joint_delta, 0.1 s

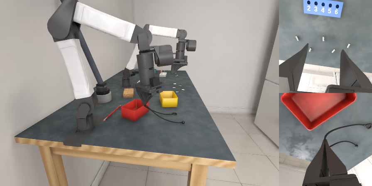R joints 13 -9 120 62 91 57, 280 -213 937, 11 0 -99, 69 72 8, 2. L joints 1 27 72 83 89 -1, 398 293 968, -4 -2 -100, 2 100 -2, 75. Camera 372 -773 1171, -18 93 -32, 98 18 -2

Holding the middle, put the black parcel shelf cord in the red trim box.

R517475473522513446498
